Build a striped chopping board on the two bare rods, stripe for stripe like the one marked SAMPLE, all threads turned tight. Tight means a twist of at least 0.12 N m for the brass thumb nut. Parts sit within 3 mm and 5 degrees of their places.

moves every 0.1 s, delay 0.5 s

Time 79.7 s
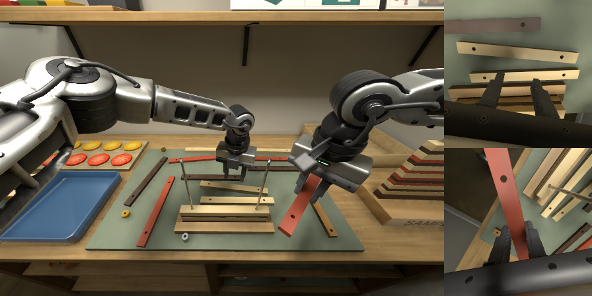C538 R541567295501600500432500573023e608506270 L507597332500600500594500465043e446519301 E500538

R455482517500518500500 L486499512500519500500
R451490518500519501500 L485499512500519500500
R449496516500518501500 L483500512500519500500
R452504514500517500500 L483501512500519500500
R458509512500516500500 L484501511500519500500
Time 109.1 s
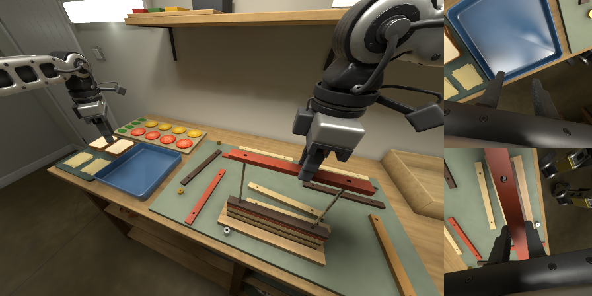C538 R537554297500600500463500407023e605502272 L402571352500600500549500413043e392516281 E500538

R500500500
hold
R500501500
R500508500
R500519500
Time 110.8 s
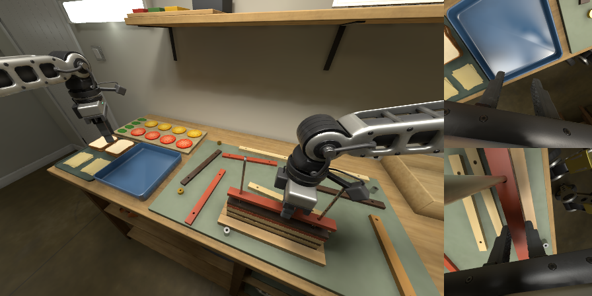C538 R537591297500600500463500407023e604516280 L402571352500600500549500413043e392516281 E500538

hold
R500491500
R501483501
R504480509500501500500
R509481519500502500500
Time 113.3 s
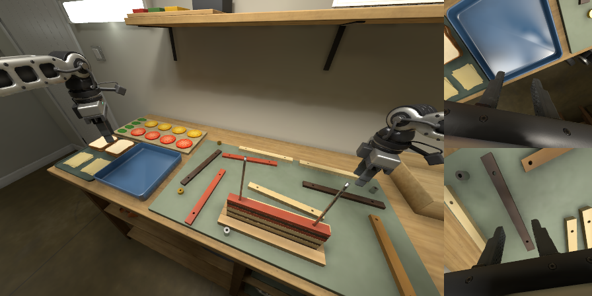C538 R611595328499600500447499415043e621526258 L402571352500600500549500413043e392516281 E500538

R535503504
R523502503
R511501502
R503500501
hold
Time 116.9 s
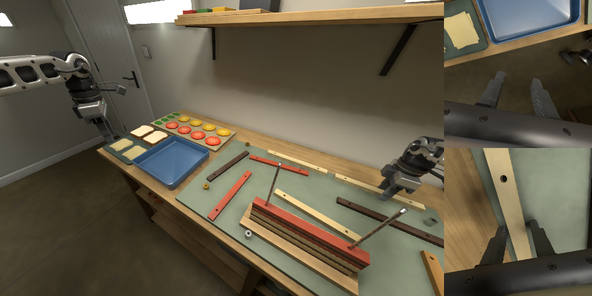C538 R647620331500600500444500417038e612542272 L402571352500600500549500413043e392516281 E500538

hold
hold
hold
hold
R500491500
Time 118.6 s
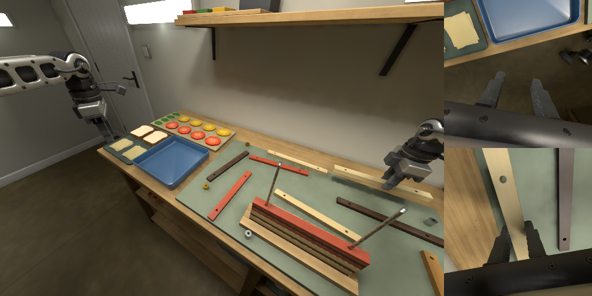C538 R636603329500600500450501413023e620531261 L402571352500600500549500413043e392516281 E500538

R454473492499495501500
R454473492500495501500
R454474491500495501500
R454474491500495500500e493487512
R454474492499495500500e491483514
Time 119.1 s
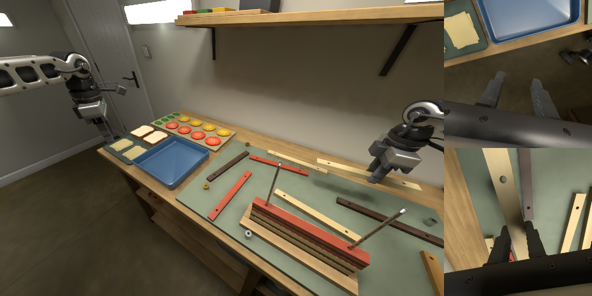C538 R611589325501600501456501410023e623527254 L402571352500600500549500413043e392516281 E500538

R455474492499495500500e490483515
R455475491500494501500e488485517
R454476491500494501500e486483518
R453476491500494501500
R453477491500494500500
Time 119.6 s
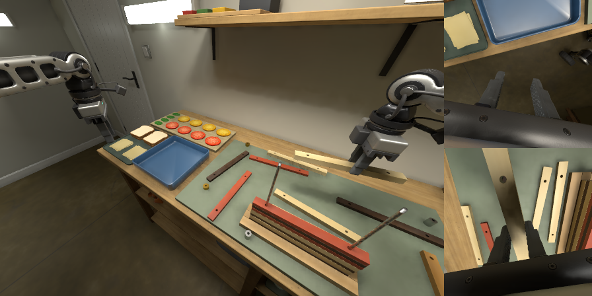C538 R586574320500600501465501406023e621522257 L402571352500600500549500413043e392516281 E500538

R453478491500495500500
R452480490500495501500
R451482490499495501500e471479520
R451483490499495500500e468478519
R451484490500495500500e466480518
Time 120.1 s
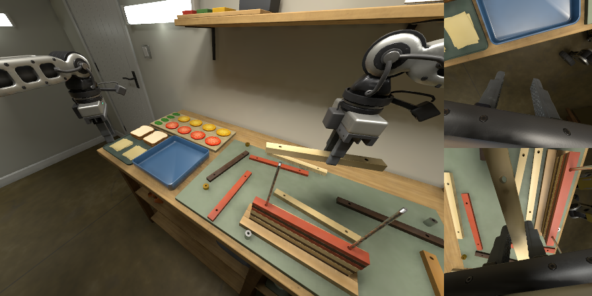C538 R560560315500600500475500403023e613512267 L402571352500600500549500413043e392516281 E500538

R453485490500495501500
R456487491500496501500
R466491493
R478494496500498500500
R490497498
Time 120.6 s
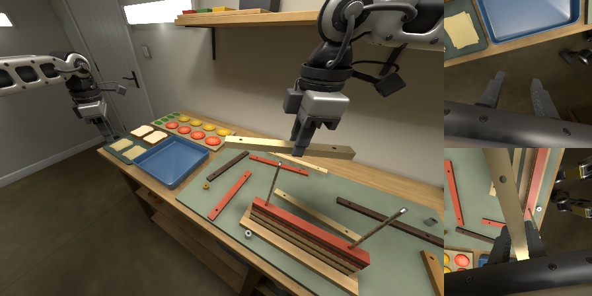C538 R534549309501600500484500401023e598501278 L402571352500600500549500413043e392516281 E500538

hold
hold
hold
hold
B500500495
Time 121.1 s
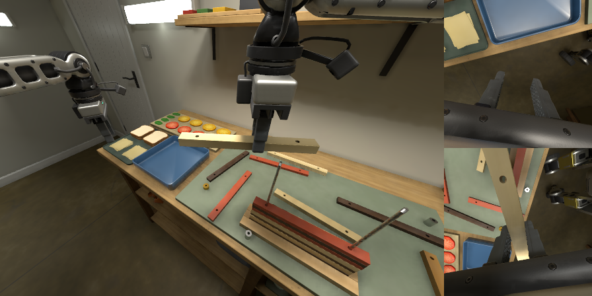C538 R513543305501600500491500400023e582495285 L402571352500600500549500413043e392516281 E500538

B500500486
B500500476
B500500466
L501500501 B500500457
B500500449
R501499500 L502500500 B500500442
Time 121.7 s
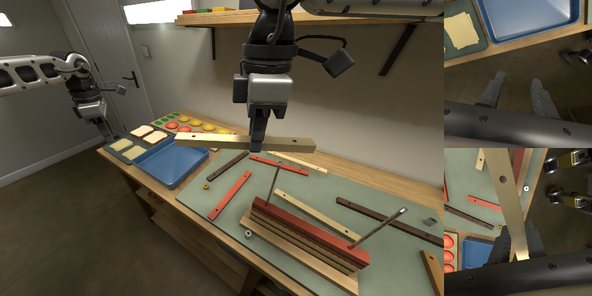C538 R513543305500600500491500400023e582495285 L402571352500600500549500413043e392516281 E500538

B500500436
B500500430
R500500500500501500500 L500499501 B500500426
B500500423
B500500421
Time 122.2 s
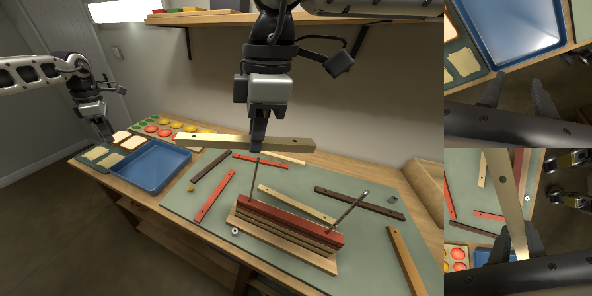C538 R513543305500600500491500400023e582494285 L402571353500600500549500413043e393516281 E500538

B500500420
B500500421
B500500424
B500500427
R500500499 B500500431
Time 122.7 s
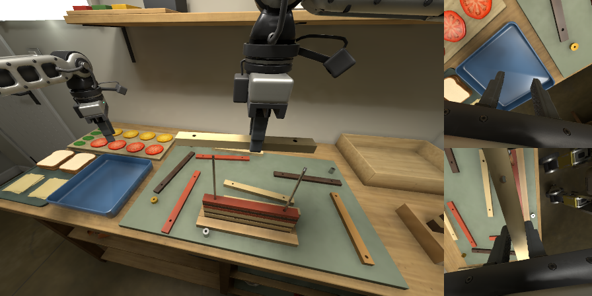C538 R513543305500600500490500400023e582494285 L402571353500600500549500413043e393516281 E500538

B500500436
B500500443
B500500451
L499500499 B500500459
R499499500 B500500468
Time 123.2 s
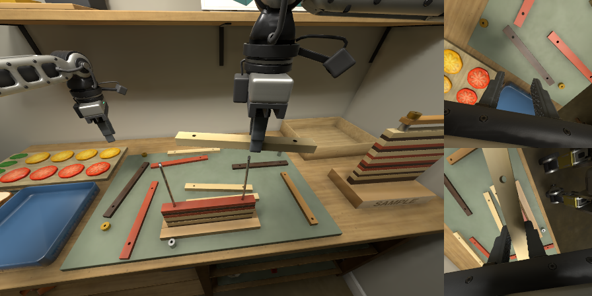C538 R513543305500600500490500400023e584494283 L402571353500600500549500413043e394516284 E500538

B500500477
L499500500 B500500487
R499500500500499500500 L498500499
hold
hold
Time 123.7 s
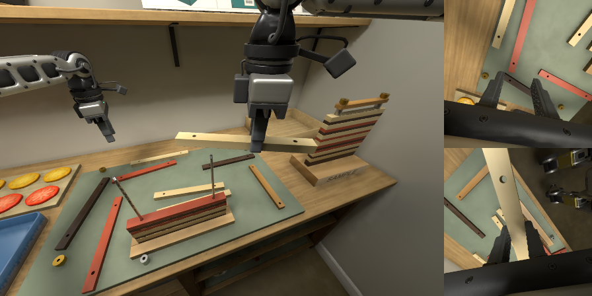C538 R513543305500600500490500400023e582494285 L402571353500600500549500413043e392516281 E500538

L501500500
hold
hold
hold
R492500499500498500500
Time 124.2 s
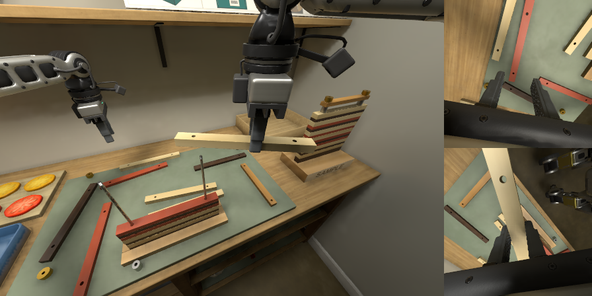C538 R513543305500600500491500400023e582494285 L402571352500600500549500413043e392516281 E500538

R483501499500495500500
R471503498500491500500
R461504497500487500500
R454504497500485500500
R451504497500484501500
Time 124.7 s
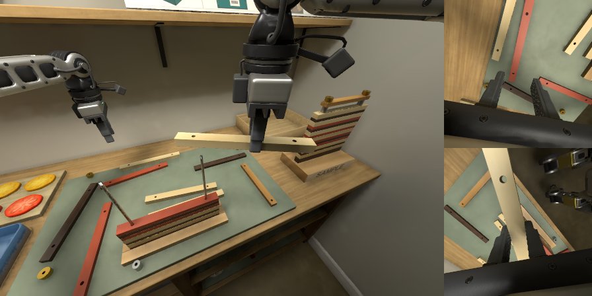C538 R512543305500600500492500400023e581494285 L402571352500600500549500413043e392516281 E500538

R451505496501484501500
R452505496501485501500e455502503
R457504497500487501500e459502500
R466503498500489500500
R479504499500493500500
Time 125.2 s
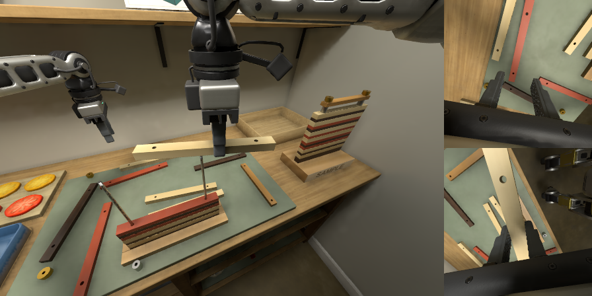C538 R493545303501600499514499401023e566495291 L402571352500600500549500413043e392516281 E500538

R490505499500497501500
hold
R500501500
hold
hold
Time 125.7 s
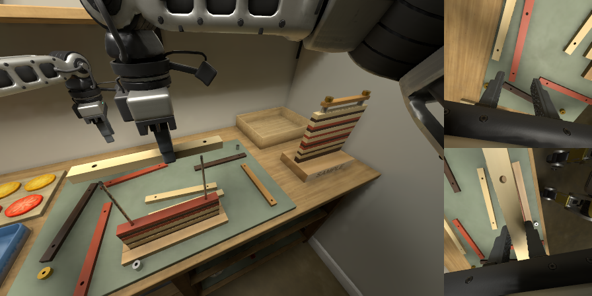C538 R470548301501600500538499408023e541497292 L402571352500600500549500413043e392516281 E500538

R501504500
R501508500
R501509500
R500507500
R500506500
R500506500
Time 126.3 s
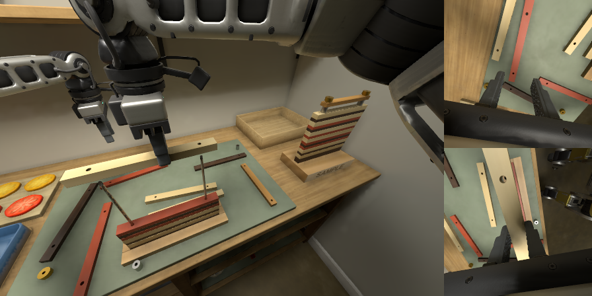C538 R469549301500600500539500408023e540498292 L402571352500600500549500413043e392516281 E500538

R501505502
R502504503
R501503500
R500502498
R499502498
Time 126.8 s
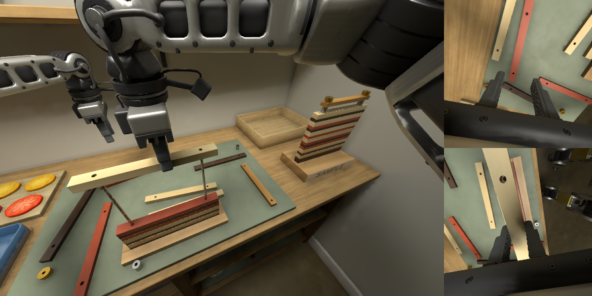C538 R469553301500600500539500408023e541499293 L402571352500600500549500413043e392516281 E500538

R498502497
R498503498
R500503501
hold
hold
